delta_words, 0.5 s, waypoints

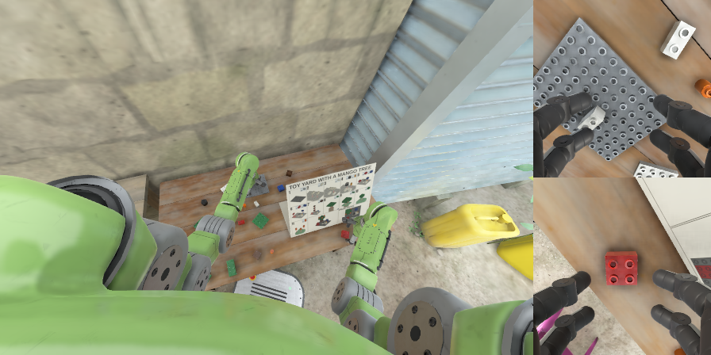R 401 849 220, 0 100 0, 29 0 96, 54, tips 18 -35 146, 18 35 147, -18 35 147, -18 -35 147. L -85 831 462, -2 99 11, -53 8 -84, 54, tips 18 35 146, 18 -35 146, -18 -35 146, -18 35 146. Base. Camera 891, 0 85 53, 100 0 0

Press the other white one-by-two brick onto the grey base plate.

R right 0 open 1t500499500i500500500m500500500r500500500 L right 10 up 1 near 61 tipnear 4 ccw 51 tipright 4 open 1t500500500i500499500m500500500r500500500 B500500500
